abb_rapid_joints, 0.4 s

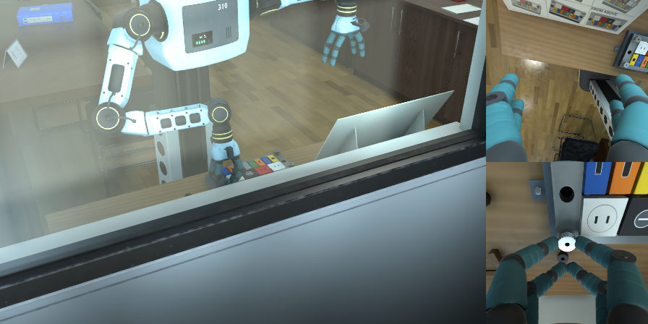R joints 17 36 -58 119 -156 91 162, 350 -117 64, 18 -2 -98, 18 98 2, 16, tips 18 -16 131, 19 16 130, -19 7 129, -19 -7 129. L joints 118 98 -103 132 -83 103 -54, 322 361 337, 0 0 -100, 0 -100 0, 112, tips 19 66 131, 19 -66 131, -19 -66 131, -19 66 131. Torso joints 788. Base. Camera 1538 -896 966, -71 49 -51, 59 81 -3
T_ROB_R: MoveAbsJ [17.2,36.0,-57.8,119.0,-156.2,91.5,162.5], vmax, fine, tool0;
T_ROB_R: g_MoveTo 15.7;
T_ROB_R: Set_thumb [18.1,-16.1,130.7];
T_ROB_R: Set_index [18.6,15.8,130.4];
T_ROB_R: Set_middle [-18.6,6.6,129.0];
T_ROB_R: Set_ring [-18.6,-6.9,128.9];
T_ROB_L: MoveAbsJ [117.5,97.6,-102.8,132.5,-82.6,103.0,-54.0], vmax, fine, tool0;
T_ROB_L: g_MoveTo 111.7;
T_ROB_L: Set_thumb [18.6,66.1,131.0];
T_ROB_L: Set_index [18.6,-66.1,131.1];
T_ROB_L: Set_middle [-18.6,-66.1,131.0];
T_ROB_L: Set_ring [-18.6,66.1,131.0];
Set_torso [787.5];
Set_base [0.0,0.0,0.0];

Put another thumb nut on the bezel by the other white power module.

T_ROB_R: MoveAbsJ [25.2,36.9,-62.4,115.8,-144.6,89.8,132.8], vmax, fine, tool0;
T_ROB_R: g_MoveTo 29.6;
T_ROB_R: Set_thumb [18.1,-22.6,130.8];
T_ROB_R: Set_index [18.6,23.0,130.6];
T_ROB_R: Set_middle [-18.6,19.9,130.0];
T_ROB_R: Set_ring [-18.6,-19.9,129.9];
T_ROB_L: MoveAbsJ [117.5,97.7,-102.7,132.6,-82.6,103.0,-53.9], vmax, fine, tool0;
Set_base [0.1,0.0,0.0];
